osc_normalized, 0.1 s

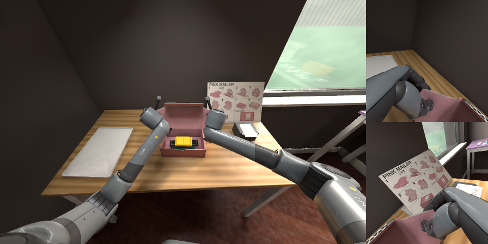R 713 -84 994, 65 44 -62, 49 -87 -11, 2, tips 16 39 122, 24 56 123, 6 61 124, -15 74 120. L 684 221 993, 72 -31 -63, -30 -95 12, 2, tips 16 -36 122, 24 -52 123, 6 -57 124, -15 -69 120. Base. Head 6 41. Camera 134 9 1428, 75 8 -66, 11 -99 0

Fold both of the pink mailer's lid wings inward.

[-0.037, 0.019, 0.003, -0.003, -0.066, -0.053, 1.00, 0.000, 0.000, 0.000, 0.000, 0.000, 0.000, 0.000, -0.009, -0.009, 0.000, 0.000, 0.000, -0.033, -0.020, 0.006, 0.023, -0.070, 0.059, 1.00, 0.000, 0.000, 0.000, 0.000, 0.000, 0.000, 0.000, 0.000, 0.000, 0.000, 0.000, 0.000, 0.000, 0.000, 0.000, 0.000, 0.000]
